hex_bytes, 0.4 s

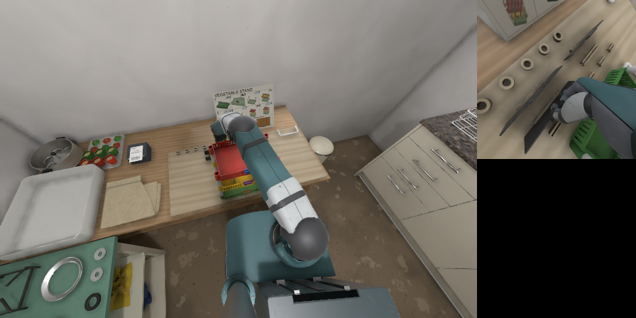R -133 876 590, -56 81 -20, 79 59 16, 0, tips 20 55 115, 20 42 64, 5 42 112. Base. Head -4 58. Camera 935, 0 84 53, 100 0 0

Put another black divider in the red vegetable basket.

7BF67E5F38007AA7A7FFF800800800800800800800800800800800800800800
